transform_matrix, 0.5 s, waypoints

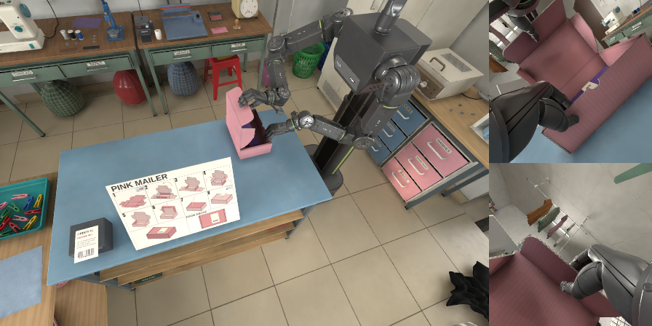R 613 10 1065, 90 6 -42, 42 4 91, 8, tips 12 27 104, 18 48 105, 6 48 104, -12 47 103, -23 46 92. L 487 61 879, 42 -6 -90, -89 12 -43, 0, tips 13 -34 104, 17 -45 105, 3 -43 105, -11 -41 102, -24 -44 92. Base. Camera 870 713 1777, -21 -50 -84, -95 30 6
right matrix: -0.071 0.421 0.904 0.613 0.997 0.044 0.058 0.010 -0.015 0.906 -0.423 1.065; gripper: 0.008; thumb: 0.012 0.027 0.104; index: 0.018 0.048 0.105; middle: 0.006 0.048 0.104; ring: -0.012 0.047 0.103; little: -0.023 0.046 0.092
left matrix: -0.141 -0.895 0.424 0.487 -0.990 0.125 -0.065 0.061 0.005 -0.429 -0.903 0.879; gripper: 0.000; thumb: 0.013 -0.034 0.104; index: 0.017 -0.045 0.105; middle: 0.003 -0.043 0.105; ring: -0.011 -0.041 0.102; little: -0.024 -0.044 0.092
base: 0.000 0.000 0.000

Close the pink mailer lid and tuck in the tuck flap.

right matrix: -0.070 0.425 0.902 0.615 0.997 0.043 0.056 0.010 -0.015 0.904 -0.427 1.063; gripper: 0.039; thumb: 0.012 0.014 0.104; index: 0.018 0.065 0.105; middle: 0.004 0.066 0.105; ring: -0.011 0.066 0.102; little: -0.023 0.067 0.091
left matrix: -0.135 -0.897 0.421 0.488 -0.991 0.120 -0.062 0.062 0.005 -0.425 -0.905 0.873; thumb: 0.014 -0.052 0.096; index: 0.017 -0.034 0.100; middle: 0.004 -0.035 0.102; ring: -0.009 -0.035 0.099; little: -0.022 -0.041 0.091
